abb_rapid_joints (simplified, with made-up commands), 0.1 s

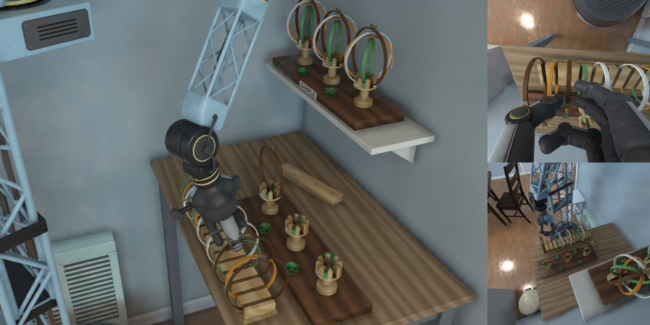R joints 38 80 -28 123 -44 -50 -70, 280 -414 178, 27 -12 -96, 39 92 0, 16, tips 0 -21 176, 30 18 178, 0 18 178, -30 -25 119. Torso joints 945. Base. Camera -366 -1114 949, 60 61 -51, 71 -70 0
MoveAbsJ [38.1,79.6,-27.8,123.3,-43.7,-49.8,-69.7], v10, fine, tool0;
g_MoveTo 16.5;
Set_thumb [0.0,-21.4,176.0];
Set_index [30.3,18.4,178.5];
Set_middle [0.0,18.4,178.0];
Set_ring [-30.3,-25.2,119.1];
Set_torso [945.1];
Set_base [0.0,0.0,0.0];

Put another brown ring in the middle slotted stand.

MoveAbsJ [38.1,80.0,-27.7,122.9,-43.5,-49.9,-69.7], v40, fine, tool0;
g_MoveTo 16.7;
Set_thumb [0.0,-21.3,176.2];
Set_index [30.3,18.3,178.5];
Set_middle [0.0,18.7,178.2];
Set_ring [-30.3,-25.1,119.1];
